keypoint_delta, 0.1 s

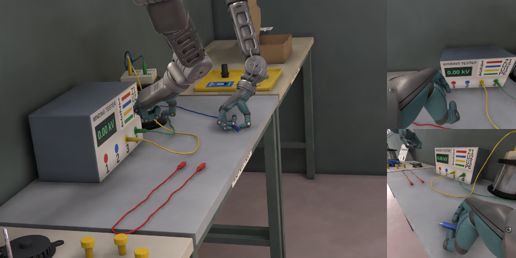R 76 646 1910, 9 87 -48, -98 0 -18, 12, tips 18 28 106, 18 66 107, 6 44 75, -10 40 66. L -137 478 1575, -1 88 48, 100 1 1, 12, tips 18 -27 107, 17 -66 108, 7 -44 74, -10 -40 66. Base. Camera 1422, -3 31 95, 100 9 0

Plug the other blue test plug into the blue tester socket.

R500502501494500499507500501t499505501i500496501m500500500r500500500 L500500500496500500505500500t500500500i500500500m500500500r500500500
